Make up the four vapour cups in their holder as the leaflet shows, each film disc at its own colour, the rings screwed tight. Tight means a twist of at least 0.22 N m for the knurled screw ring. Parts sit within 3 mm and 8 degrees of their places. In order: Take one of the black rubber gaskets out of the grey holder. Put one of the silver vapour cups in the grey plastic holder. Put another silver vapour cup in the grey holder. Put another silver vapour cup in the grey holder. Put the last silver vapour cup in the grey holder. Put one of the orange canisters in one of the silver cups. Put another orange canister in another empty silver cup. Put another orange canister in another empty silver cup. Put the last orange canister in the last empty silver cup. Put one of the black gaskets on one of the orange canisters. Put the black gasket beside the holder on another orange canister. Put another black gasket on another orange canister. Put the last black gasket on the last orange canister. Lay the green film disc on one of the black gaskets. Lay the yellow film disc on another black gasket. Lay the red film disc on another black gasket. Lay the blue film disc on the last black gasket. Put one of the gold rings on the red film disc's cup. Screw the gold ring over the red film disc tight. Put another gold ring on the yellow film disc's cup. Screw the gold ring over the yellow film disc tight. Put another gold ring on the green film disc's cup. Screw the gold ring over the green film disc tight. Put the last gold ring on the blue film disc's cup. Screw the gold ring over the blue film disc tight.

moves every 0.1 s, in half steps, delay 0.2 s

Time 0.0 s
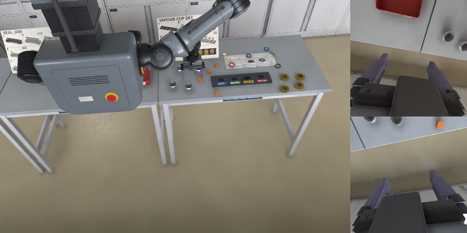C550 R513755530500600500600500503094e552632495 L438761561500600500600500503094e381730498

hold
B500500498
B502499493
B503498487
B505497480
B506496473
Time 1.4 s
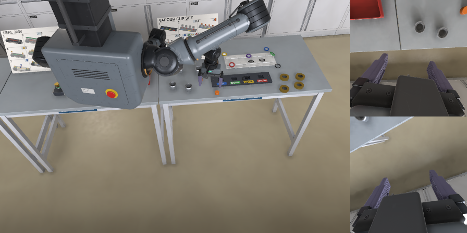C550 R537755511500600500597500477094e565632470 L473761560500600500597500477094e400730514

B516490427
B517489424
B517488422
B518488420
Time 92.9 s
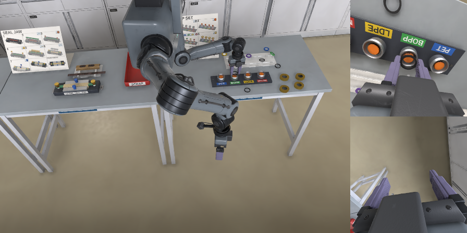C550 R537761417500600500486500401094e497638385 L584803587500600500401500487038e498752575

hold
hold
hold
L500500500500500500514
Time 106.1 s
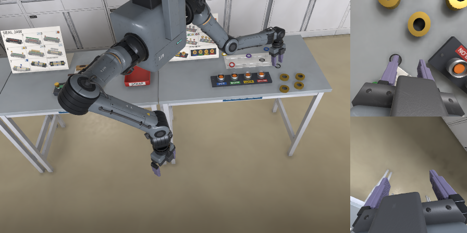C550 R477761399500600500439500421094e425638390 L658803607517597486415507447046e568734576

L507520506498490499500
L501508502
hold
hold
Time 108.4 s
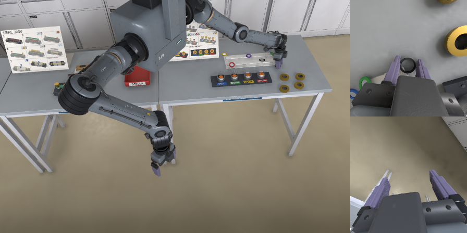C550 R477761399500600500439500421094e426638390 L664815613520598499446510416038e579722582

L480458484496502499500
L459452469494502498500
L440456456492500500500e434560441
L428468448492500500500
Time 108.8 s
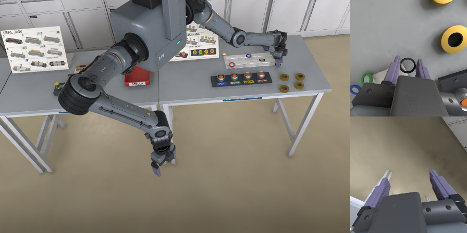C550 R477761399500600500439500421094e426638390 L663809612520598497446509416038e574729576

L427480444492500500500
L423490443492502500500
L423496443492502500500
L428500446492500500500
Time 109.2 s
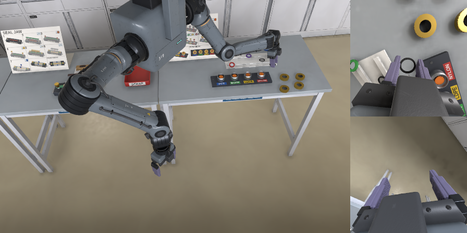C550 R477761399500600500439500421094e426638390 L648801601522597492446505416038e558741564

L440500456492500498500
L457500467494502498500
L474500480
L488500492498500501500
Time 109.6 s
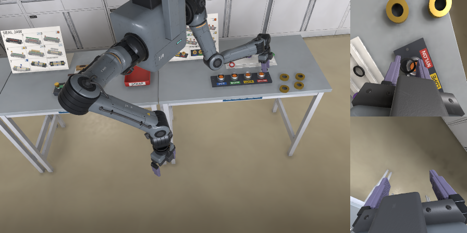C550 R477761399500600500439500421094e426638390 L633801589523596486446501416038e543747555

hold
hold
hold
hold
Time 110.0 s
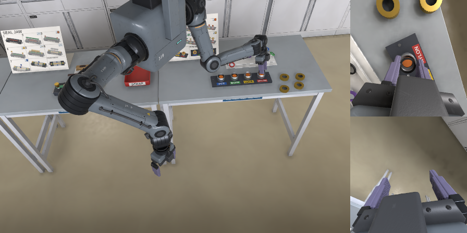C550 R477761399500600500439500421094e426638390 L630801587523596484445499416038e539748553

L500512500
L500520500
L501518498
L500514500
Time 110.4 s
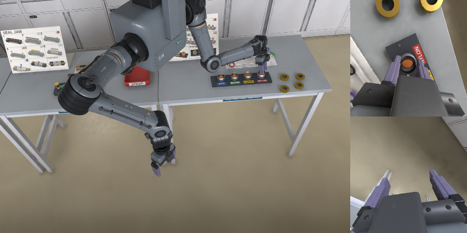C550 R477761399500600500439500421094e426638390 L630802587523596484445499416038e540748553

hold
L500502500
hold
hold
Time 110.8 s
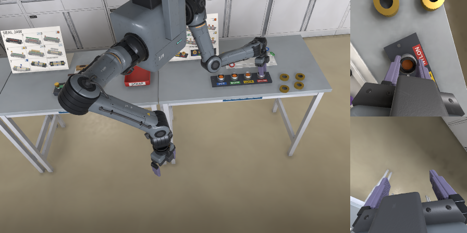C550 R477761399500600500439500421094e426638390 L630805587523596484445499416038e540748551

L500500500500500500514
L500500500500500500513
hold
hold
hold
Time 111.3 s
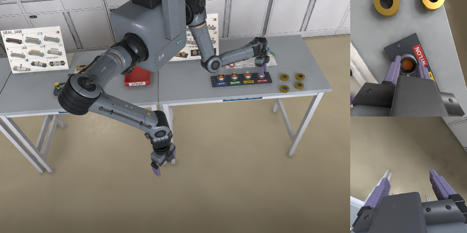C550 R477761399500600500439500421094e426638390 L630805587523596484445499416037e540748551

hold
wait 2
L502488513502512501500
L508478531502524501500
L514480560501534502500
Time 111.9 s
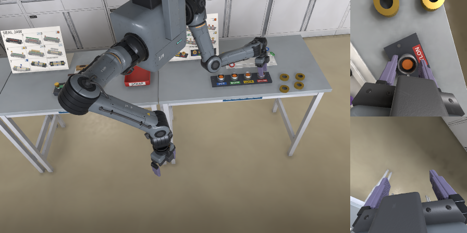C550 R477761399500600500439500421094e426638390 L630805586523596484445499416050e540748551

L519486580503540503500
L522492591502544501500
L522500591499544502500
L522504590499544502500
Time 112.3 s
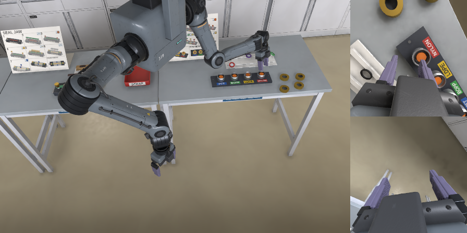C550 R477761399500600500439500421094e425638390 L632801598517597482427500432050e547747561

L522506590500544500500
L519514585501544498500
L516520573499544498500
L511524549498536499500
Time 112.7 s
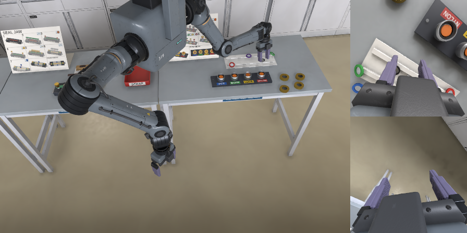C550 R477761399500600500439500421094e425638390 L637802618509597476408499461050e560739577

L505524526498528499500
L500518508
L499506502500504500500
hold
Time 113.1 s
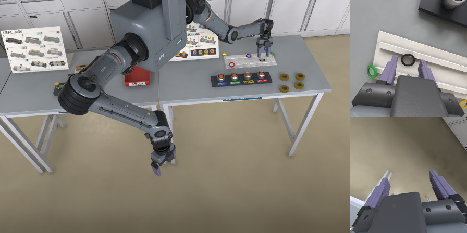C550 R477761399500600500439500421094e425638390 L639807630502596473401499488050e568730593

hold
L500516500
L498530501
L499530502
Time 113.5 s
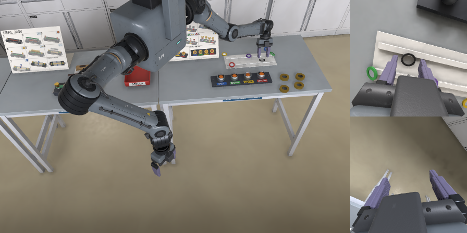C550 R477761399500600500439500421094e426638390 L639807630502596473400499490050e568729594

L501522502502500501500
L500512500
hold
L500500500
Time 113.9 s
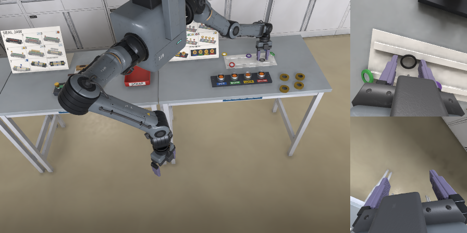C550 R477761399500600500439500421094e426638390 L639813631501596473400498490050e570726597

hold
L502498501500500500483
hold
hold
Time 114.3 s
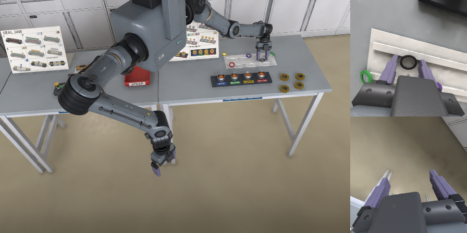C550 R477761399500600500439500421094e426638390 L639814630501596474401498490050e570726597

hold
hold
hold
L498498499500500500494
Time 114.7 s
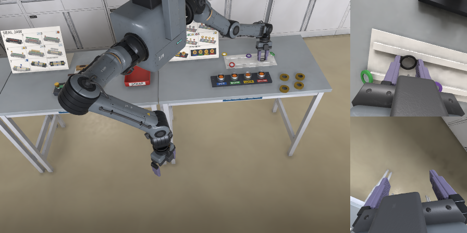C550 R477761399500600500439500421094e426638390 L639814630501596474401498490038e570726597

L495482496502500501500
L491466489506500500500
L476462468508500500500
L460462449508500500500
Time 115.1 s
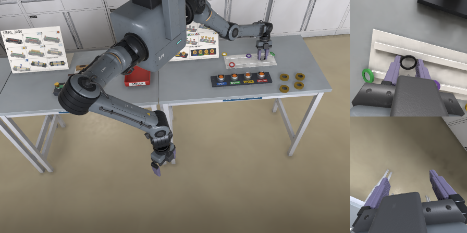C550 R477761399500600500439500421094e426638390 L639811630501597475401499490038e569728595

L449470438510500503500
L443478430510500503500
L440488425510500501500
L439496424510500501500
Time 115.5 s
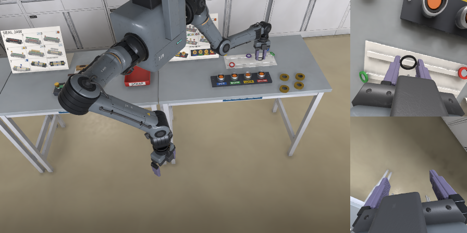C550 R477761399500600500439500421094e426638390 L630803619501599483401499490039e556741580

L439500424510500503500e414530467
L440500425510500503500
L444502426510502501500
L446502433510500501500
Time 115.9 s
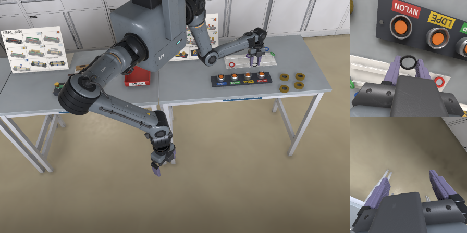C550 R477761399500600500439500421094e426638390 L617801602501600491401500489038e538750569

L457502448508500500500
L471502465506500502500
L485500479504500501500
hold
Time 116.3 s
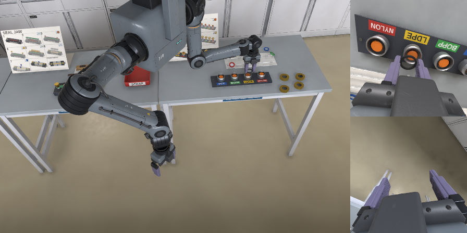C550 R476761399500600500439500421094e426638390 L607802589500600499401500490038e520752567

hold
hold
hold
hold
hold
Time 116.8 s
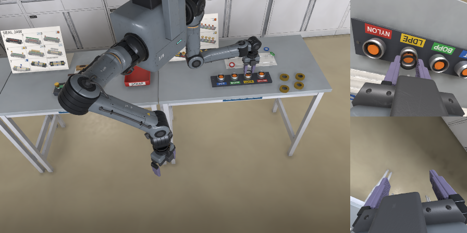C550 R477761399500600500439500421094e426638390 L606802587500600500401500490038e518753568

L501500502
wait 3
L500508500504500509500
L500516500504500516500
L499514502503500511500
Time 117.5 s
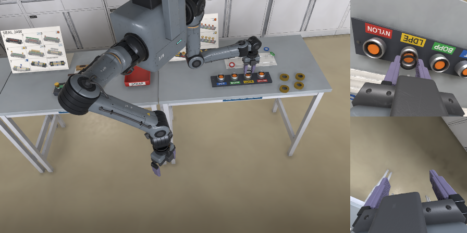C550 R477761399500600500439500421094e426638390 L606802587500600500401500490038e518753568

L498512499
L498508499
hold
hold
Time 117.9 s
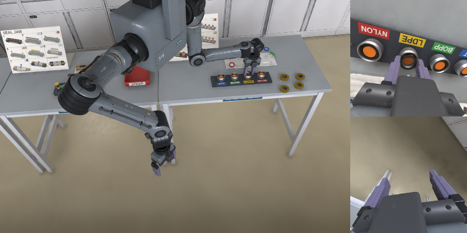C550 R477761399500600500439500421094e426638390 L606805587492600502401492489038e521752572

hold
L500500500500500500515
L500500500500500500512
hold
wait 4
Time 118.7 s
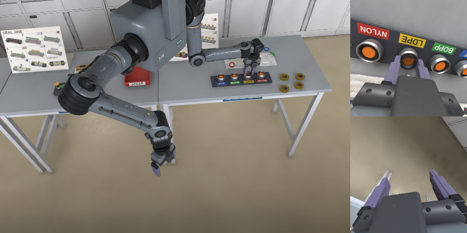C550 R477761399500600500439500421094e426638390 L606805587492600502401492489038e521752572

hold
hold
hold
L515490515501512496500
L532480532502526492500
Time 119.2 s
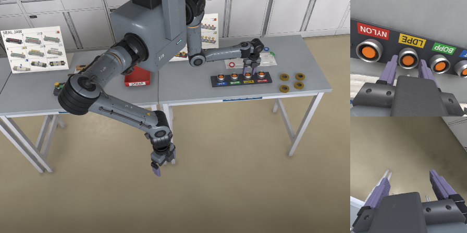C550 R477761399500600500439500421094e426638390 L606805587492600502401492489050e521752572

L557480556505536489500
L573486573506544485500
L581490581508548486500
L581496581510548486500
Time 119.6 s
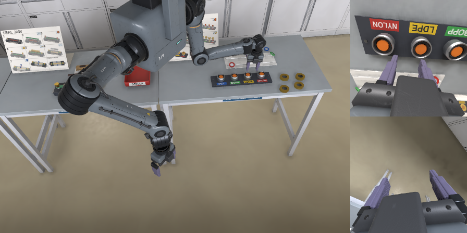C550 R477761399500600500439500421094e425638390 L615802597499600506401499511050e525752573

L581498581512546487500
L581498581514546487500
L583498582516546488500
L582498584518546488500e554466553
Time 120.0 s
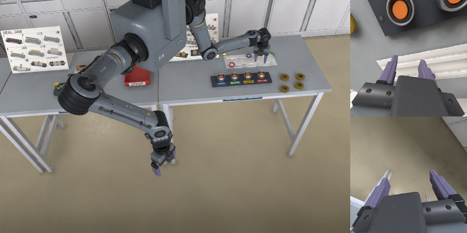C550 R477761399500600500439500421094e425638390 L632801615512599512411505546050e538749580

L580500583520546489500e555460555
L581502579520546489500e556452560
L578508576521546491500e558444560
L569510570521544491500e554440557
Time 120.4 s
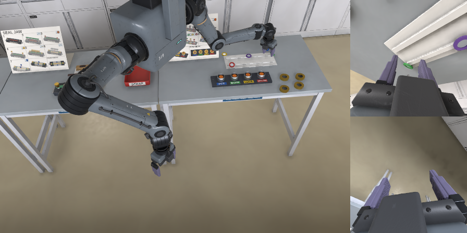C550 R477761399500600500439500421094e425638390 L650801633524595518433503574050e550741592

L548516549519536493500e541446545
L529518531516528494500e527460531
L510514515509516496500e512480516
L503506505e503496505
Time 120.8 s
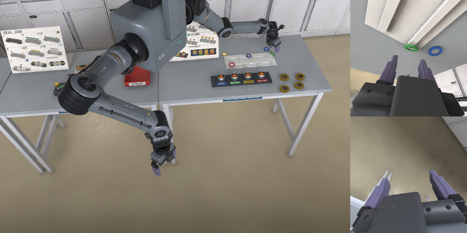C550 R477761399500600500439500421094e425638390 L663804646535591523458493590050e562728604

hold
hold
L500520500504498499500
L499538498507498498500e514492496
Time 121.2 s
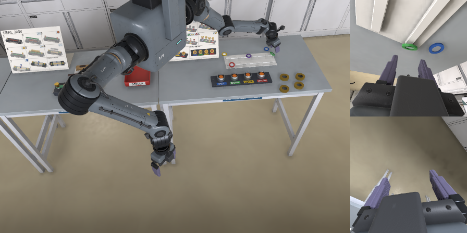C550 R477761399500600500439500421094e426638390 L664805647537590524462491592050e564726606

L499536498507498498500e514492494
L501524502507496498500
L501514502504498499500
L500504500
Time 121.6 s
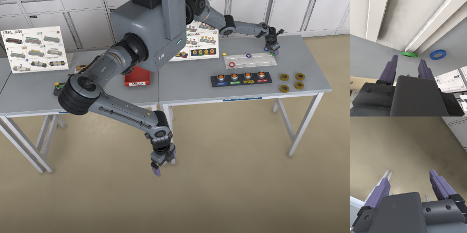C550 R477761399500600500439500421094e426638390 L664811647537588529460487591050e566724605

hold
hold
hold
hold
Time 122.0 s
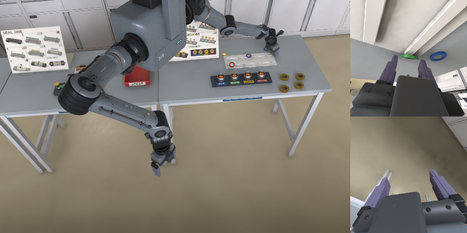C550 R477761399500600500439500421094e426638390 L664812647537588530460486591050e567724604

L500500500500500500484
hold
hold
hold
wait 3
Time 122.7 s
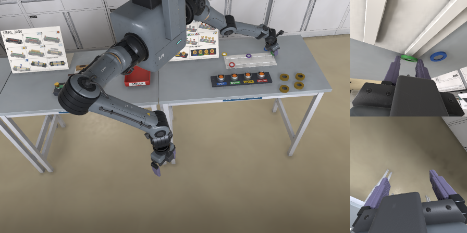C550 R477761399500600500439500421094e426638390 L664812647537588530460486591037e567724604

L500500500500500500495
L499490496501500498500
L494472492502500494500
L479460479501500490500
L461460462501502488500e400542536
L446466447502502486500
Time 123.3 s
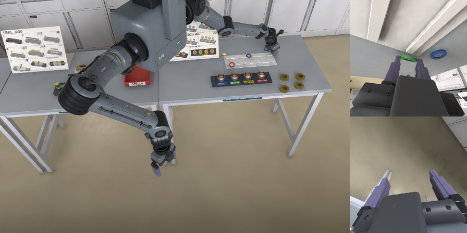C550 R477761399500600500439500421094e426638390 L663809646539587530460486590037e562727606

L439476437501502484500
L434484431501502484500
L432492431502504484500e398520506
L433496429502504484500
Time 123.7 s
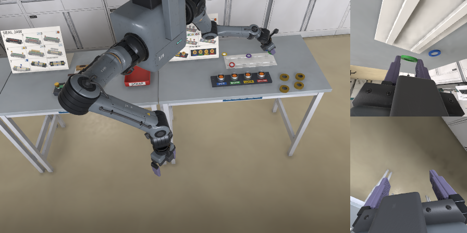C550 R477761399500600500439500421094e426638390 L653802636548582531459490591037e539736611

L431498428501502484500
L431498430501502484500e423494513
L433500429501502482500e434492512
L434500427503502482500e445490511
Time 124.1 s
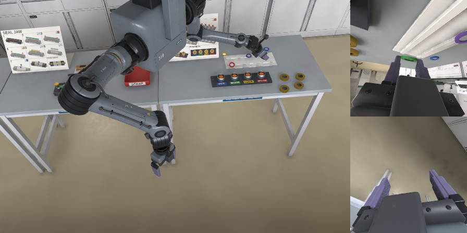C550 R477761399500600500439500421094e426638390 L638800620558575531460493591037e518738614

L431498428502502484500e455492506
L432498431502502484500e460496495
L435500436503502482500e465504486
L444500442502502484500e467508478
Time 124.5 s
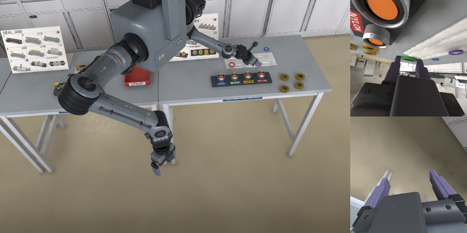C550 R477761399500600500439500421094e426638390 L623799604568567531461497592037e505736615

L458500457504502487500e475510478
L475498472503500490500
L491498487502500494500
L499500498
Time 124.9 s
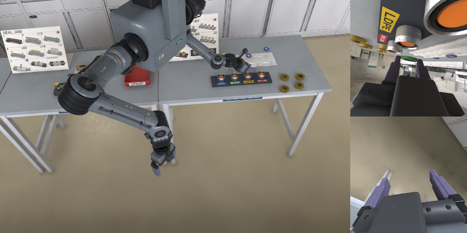C550 R477761399500600500439500421094e426638390 L611799592575558531462499593037e498737612

hold
hold
B498499500
B491492499
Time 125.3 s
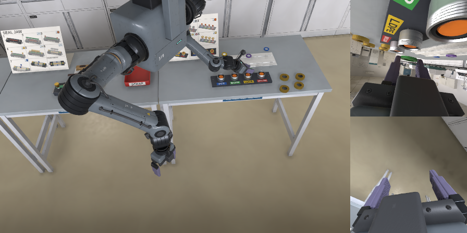C550 R477761399500600500439500421094e426638390 L610799590577556532462500593037e497738611

B479482498
B469473496
B464469496
B466471496
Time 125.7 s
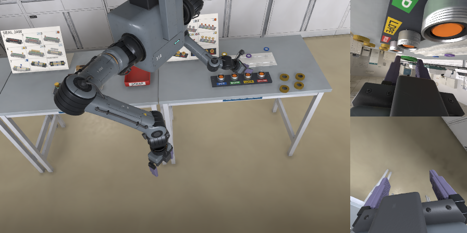C550 R472761398500600500439500421094e420638390 L606798590577555531462500593037e492738610

B475478497
L504498499 B487489499
hold
hold
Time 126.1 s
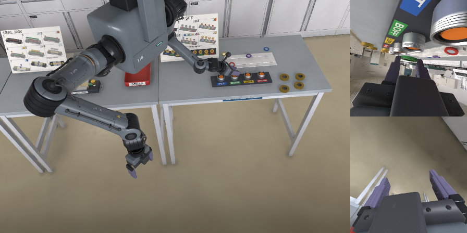C550 R450761397500600500438500422094e399638390 L586799587577556530464499593037e474738609

hold
hold
hold
hold
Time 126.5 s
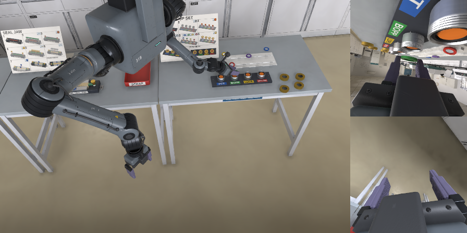C550 R450761397500600500438500421094e399638390 L586799587577556530464500593037e474738609

L498502501492502506500
L494506500486504513500
L493510502491504510500
L498514501
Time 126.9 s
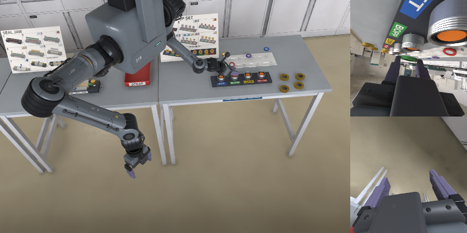C550 R450761397500600500438500421094e399638390 L586799587577558529464501593037e473737610

L501516498
L501514498
hold
hold
